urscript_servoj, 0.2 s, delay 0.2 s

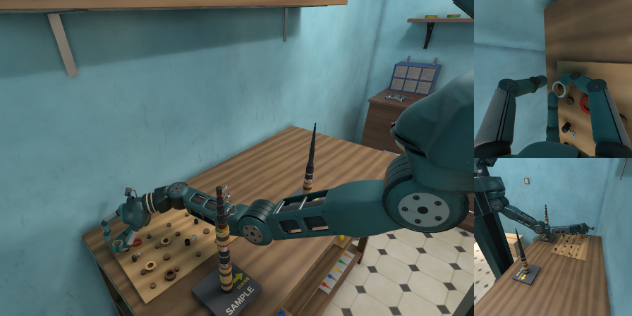R joints -7 50 45 75 -43 113, 752 232 39, 38 57 -72, -56 -48 -68, 28, tips 0 -20 150, 20 12 152, -20 12 151. Torso joints 490. Base. Camera 110 446 625, 53 -69 -49, -80 -60 -3
servoj([-0.1212, 0.8704, 0.7850, 1.3025, -0.7561, 1.9637])
rq_move(206)
set_thumb([0.000, -0.020, 0.150])
set_index([0.020, 0.012, 0.152])
set_middle([-0.020, 0.012, 0.151])
set_torso([0.490])
set_base([0.000, 0.000, 0.0000])

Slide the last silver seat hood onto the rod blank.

servoj([-0.1212, 0.8687, 0.8688, 1.2219, -0.7804, 2.0760])
rq_move(233)
set_index([0.015, 0.008, 0.149])
set_middle([-0.014, 0.008, 0.149])
set_base([0.000, 0.000, -0.0002])
